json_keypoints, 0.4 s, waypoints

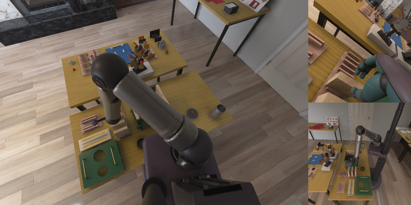R 377 363 160, 0 0 -100, 96 28 0, 28, tips 15 25 125, 24 68 125, 6 68 125, -10 40 66, -21 39 59. Base. Camera 5 147 981, 46 -7 -88, -14 -99 0
{"arm": {"points": [377.2, 363.8, 280.3, 354.4, 356.6, 160.3, 400.2, 370.0, 160.3], "thumb": [15.2, 25.4, 124.6], "index": [23.7, 68.3, 125.5], "middle": [5.9, 67.9, 125.0], "ring": [-10.0, 40.2, 65.8], "little": [-21.2, 39.5, 59.4]}, "base": [0.0, 0.0, 0.000]}

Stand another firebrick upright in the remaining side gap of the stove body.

{"arm": {"points": [376.8, 364.0, 256.3, 354.0, 356.8, 136.3, 399.7, 370.3, 136.3], "thumb": [15.2, 25.1, 124.5], "index": [23.7, 68.2, 125.5], "middle": [5.8, 67.9, 125.0], "ring": [-10.0, 40.1, 65.8], "little": [-20.9, 39.5, 59.5]}, "base": [0.0, -0.1, 0.000]}
